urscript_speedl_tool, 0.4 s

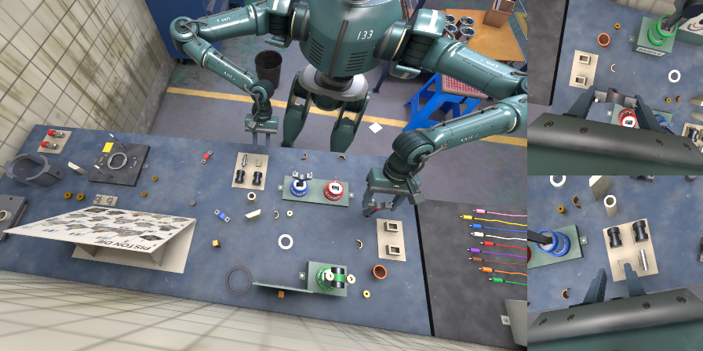R -38 755 459, -6 91 -41, -99 -1 13, 32. L 302 656 201, -3 94 -34, -99 1 14, 66. Base. Camera 1697, -3 91 41, 100 4 0

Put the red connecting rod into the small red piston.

speedl(in_tool([-0.071, 0.149, 0.047, 0.00, 0.00, 0.00]), a=5) # right
rq_move(181) # right
speedl(in_tool([-0.192, 0.162, -0.016, 0.00, 0.01, 0.02]), a=5) # left
rq_move(131) # left
set_base([0.000, 0.000, 0.000])
